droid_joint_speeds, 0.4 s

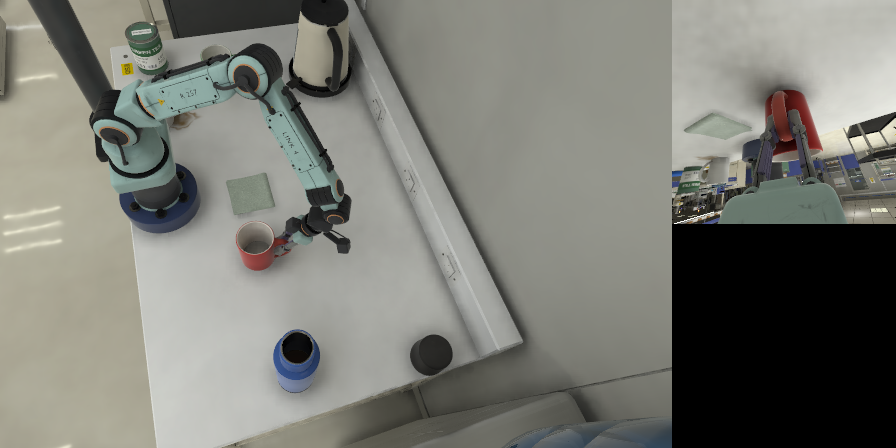R joints 19 54 -28 97 -21 61 -8, 232 -211 68, -49 17 -85, -32 -95 0, 13. Camera 156 -587 907, 22 41 -88, 95 -30 9

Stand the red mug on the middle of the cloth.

[-0.03, -0.22, -0.02, 0.07, 0.00, 0.16, 0.04, 1.00]
